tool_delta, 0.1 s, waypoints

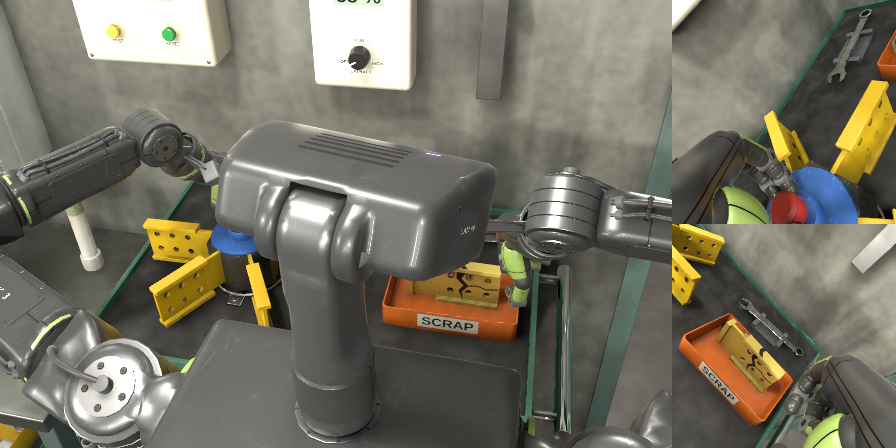R 181 620 652, 0 100 1, 2 -1 100, 14, tips 17 26 107, 18 68 108, 6 43 74, -10 41 66, -21 39 59. L -191 679 900, 1 100 2, -69 2 -72, 20, tips 15 -29 124, 23 -64 125, 6 -64 124, -10 -43 56, -22 -42 51. Base. Camera 1762, -4 62 79, 100 6 0

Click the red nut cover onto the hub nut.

R500501500500501500499t500501500i500500500m500500499r499501498l500500500 L501502521499500501486t506464484i498518494m500517493r500500500l501501500 B500500500
